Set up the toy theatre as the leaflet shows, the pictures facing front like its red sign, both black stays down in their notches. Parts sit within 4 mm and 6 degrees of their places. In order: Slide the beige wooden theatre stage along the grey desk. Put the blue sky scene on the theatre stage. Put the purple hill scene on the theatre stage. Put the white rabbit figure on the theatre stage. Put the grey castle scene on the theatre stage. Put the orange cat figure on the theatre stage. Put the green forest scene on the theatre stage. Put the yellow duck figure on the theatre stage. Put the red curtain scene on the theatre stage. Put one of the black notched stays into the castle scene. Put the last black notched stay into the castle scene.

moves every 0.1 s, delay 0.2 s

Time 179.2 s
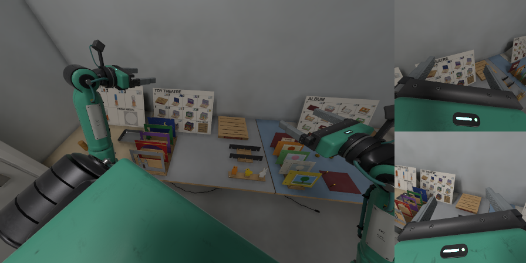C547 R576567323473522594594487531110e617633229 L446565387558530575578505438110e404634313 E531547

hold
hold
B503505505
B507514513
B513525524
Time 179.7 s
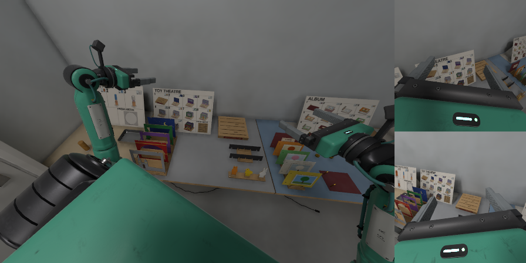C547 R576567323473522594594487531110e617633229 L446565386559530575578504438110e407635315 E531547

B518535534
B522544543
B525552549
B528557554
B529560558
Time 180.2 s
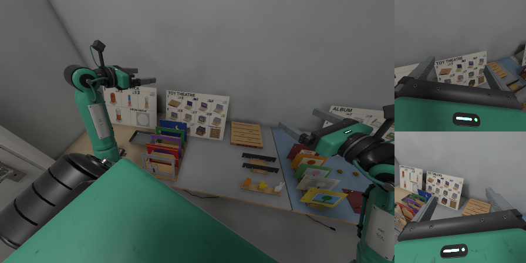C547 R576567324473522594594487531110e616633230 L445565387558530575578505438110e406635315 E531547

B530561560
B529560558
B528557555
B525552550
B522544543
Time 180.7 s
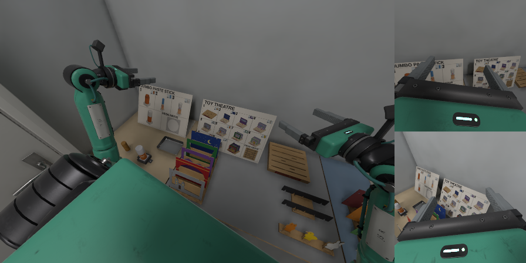C547 R576567323473522594594487531110e617633229 L445565386559530575578504438110e407635314 E531547

B517535533
B513524524
B507513513
hold
hold
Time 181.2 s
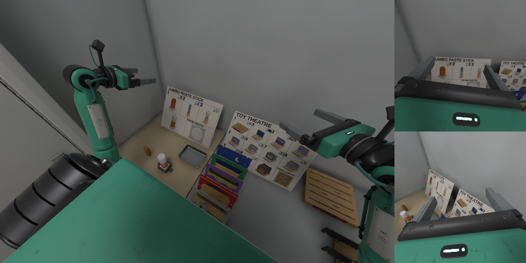C547 R576567322473522594594487530110e618633227 L446565386559530575578504438110e408635313 E531547

hold
hold
hold
E493500
R501499497 L501498497 E472499
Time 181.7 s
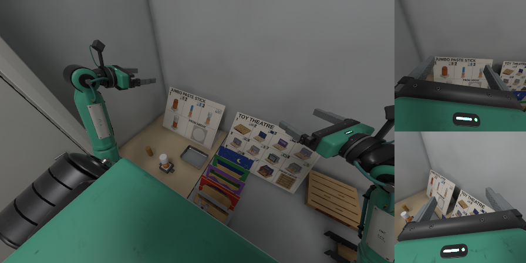C547 R576567323473522594594487530110e617633230 L446565387559530575578505438110e407635315 E531547

E440498
E405498
E376497
E358497
E353496
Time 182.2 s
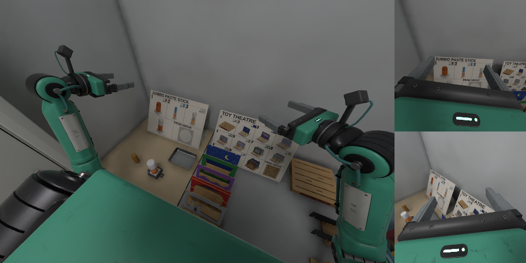C547 R556567336455522587587487548110e615633251 L417565373543530585589504454110e392635295 E520547

E362496
E384497
E417498
hold
hold
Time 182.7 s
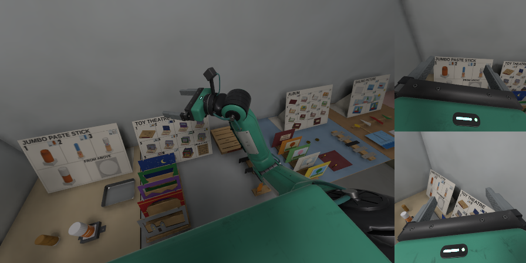C546 R472567346409522536534487593110e572633321 L343565282476530592597504524110e375635207 E479546

hold
hold
hold
hold
hold
R508507505499502499500
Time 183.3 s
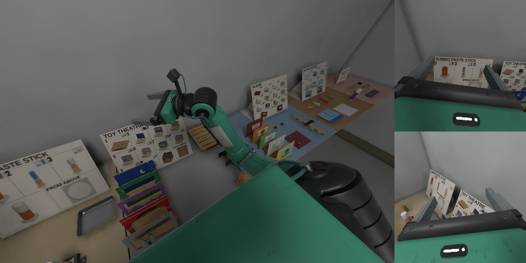C546 R453568340405522520518487597110e556633332 L336565255461530587592504539110e381635187 E470546

R516517510498505498496
R525527516497508498500
R531533520496510497497
R534538523495511496500
R535540524494512496497
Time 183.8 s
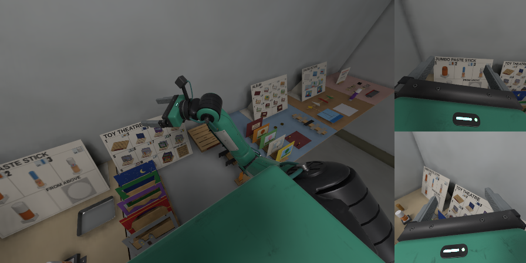C546 R460576345407525527525490596103e563636327 L336565255461530587592504539110e381635187 E470546

R535541525495513496500
R536541524495513495497
R537541524495512495500
R536541524494512496497
R536541524495512496500
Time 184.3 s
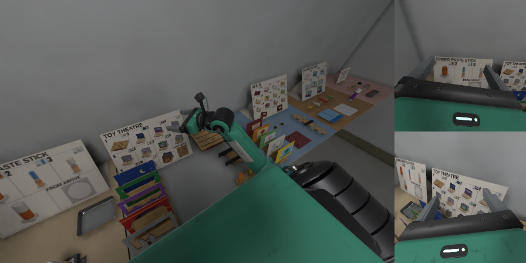C546 R478597358417535543545496589097e583642312 L336565256461530587592504539110e381636187 E470546

R536541523495512495500
R536540523495512495500
R536541523495513496495
R537541523495513496500
R537541522494512495497
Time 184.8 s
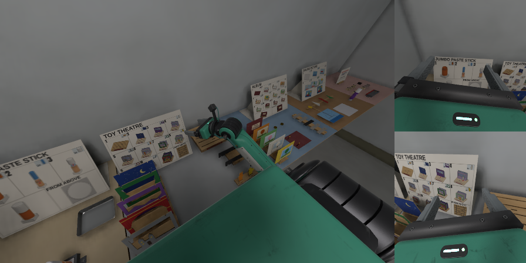C546 R496618370430546555562500578089e597643296 L336565256461530587592504539110e380635187 E470546

R537540522494512495500
R536541522495512495497
R536541522495512496500
R535540522495512496500
R532540521495511496500
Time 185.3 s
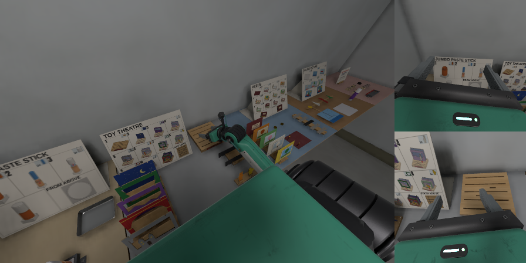C546 R514640383447557564578501563083e601644286 L336565256461530587592504539110e380635187 E470546

R527541519496510496497
R518540515497507497500
R509537512499504498500
R502530509500502499500
R499523506
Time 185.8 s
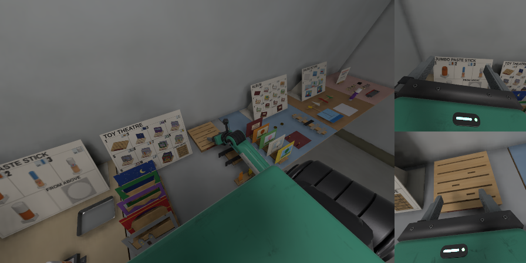C546 R527661393461564567587500550080e599646281 L336565256461530587592504539110e380635187 E470546

R499512502
hold
hold
hold
hold
hold
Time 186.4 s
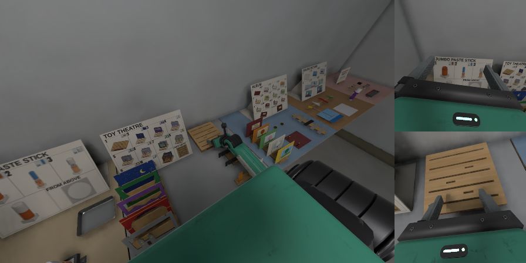C546 R527669395463564567587500549080e596648281 L336565256461530587592505539110e380635187 E470546

hold
R501498499
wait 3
R500506502
R500511504501499500500
R500512503
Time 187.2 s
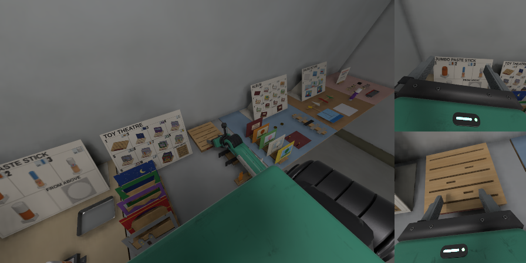C546 R527669395463564567587500549080e597648281 L336565256461530587592504539110e380635187 E470546

R500509501
R500507499
R500506499
R501506499
R501505499
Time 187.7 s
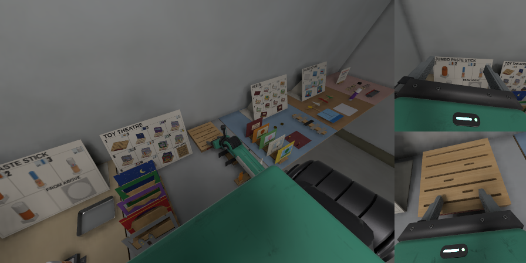C546 R527674396462564567587499549080e596648280 L336565256461530587592504539110e380635187 E470546

R503504497
R504504494500500500500
R506504491
R506504489
R506505490
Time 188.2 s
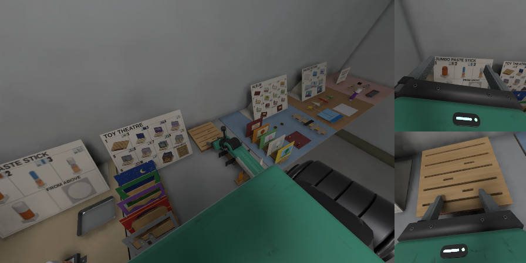C546 R527675397462563568587500549080e596649279 L336565256461530587592504539110e381636188 E470546

R506505490
R507505490
R507505490
R506505491
R506505491
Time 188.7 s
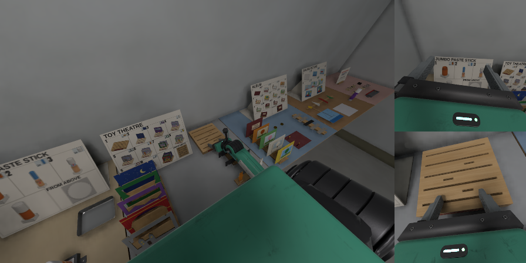C546 R529675392461562568587500549080e598648275 L336565256461530587592504539110e381636188 E470546

R505505493
hold
hold
R502493497
R502481494
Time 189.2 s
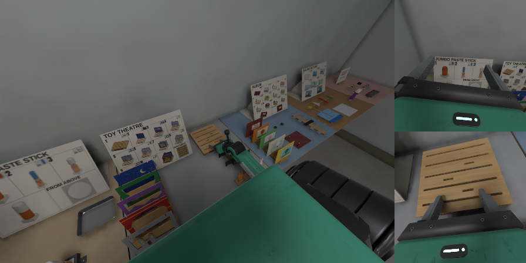C546 R530675390461562569587500549080e600647273 L336565256461530587592504539110e381636188 E470546

R501466486
R497459476499500500497
R490458469499496500500
R482462468499492500496
R474473475498486501500
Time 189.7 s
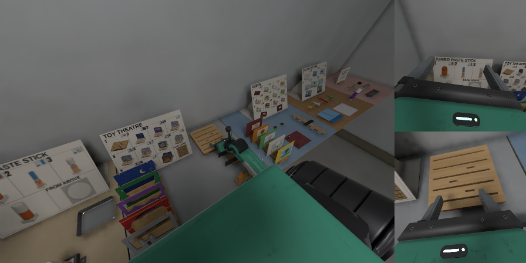C546 R530663384462563567587500549077e602646271 L336565256461530587592505539110e380635187 E470546

R468484483497482502495
R466491487496480502500
R466492488496480501496
R466491488497480502500
R466491487497480502495
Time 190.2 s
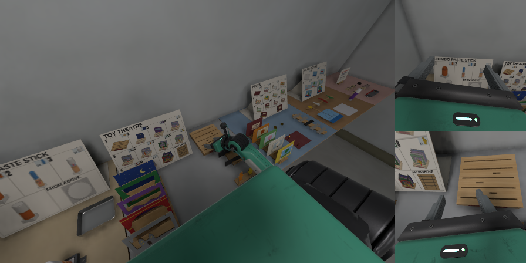C546 R518652373448565556575503566068e608642278 L336565256461530587592504539110e380636188 E470546

R467492487496480502500
R467491487496480502495
R467491487497480502500
R467491486497480502496
R468491486497479502500
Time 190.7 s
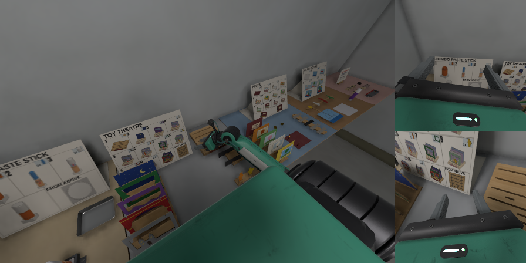C546 R501648366432566530547509588054e607637295 L336565256461530587592505539110e380636187 E470546

R468491487497480502495
R469491487496480501500
R469491486496480501496
R469491486497480502500
R470491486497480502495
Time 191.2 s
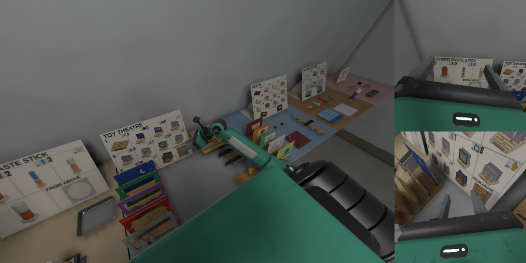C546 R482644359425566497510516598045e597636311 L336565256461530587592505539110e380635187 E470546

R470490486496480502500
R470490486497481501497
R468491484497481501500e456500519
R464493481497481501497
R458496477497485501500
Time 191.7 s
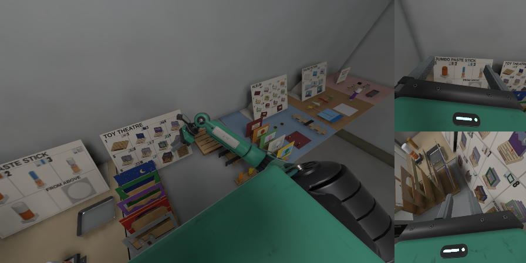C546 R468640352428563469478521595033e580635324 L336565255461530587592505539110e380635187 E470546

R454500474498489501500
R456503473
R461504475500498500500e465506495
R471504480
R479503486
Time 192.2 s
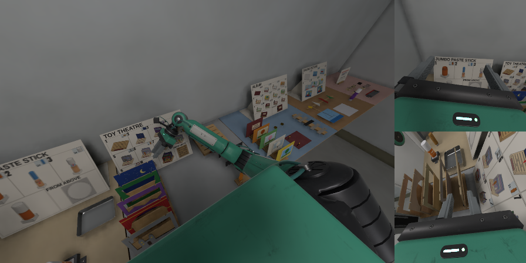C546 R444639340439560448453525585030e557636329 L336565255461530587592504539110e381635187 E470546

R490501493
hold
hold
hold
hold
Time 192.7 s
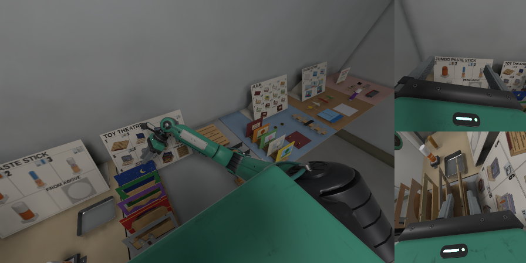C546 R435640334439560448453525584030e549637327 L336565255461530587592504539110e381635187 E470546

hold
hold
R502500500
hold
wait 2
R496505495500500501500
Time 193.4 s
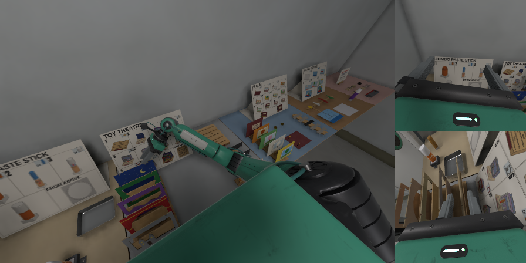C546 R435641334439560448453525585030e549637327 L336565255461530587592504539110e381635187 E470546

R491512490500500501497
R488516486
R488514487500500500491
R490511490
R493507493
R497504496
